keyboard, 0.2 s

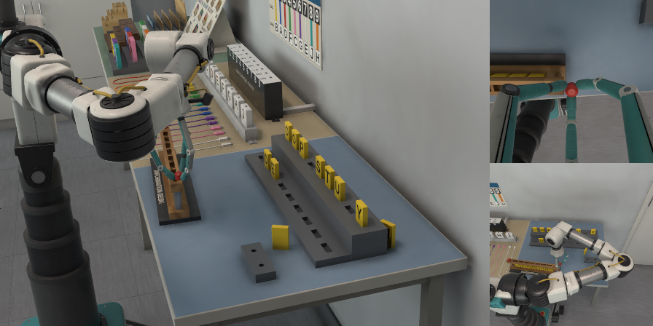R -191 677 1434, 1 100 -1, -34 0 -94, 15, tips 0 -13 199, 12 7 200, -12 7 200. Base. Camera 813, -3 42 91, 100 6 0

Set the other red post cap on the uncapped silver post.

> a6 f1 w13 x15
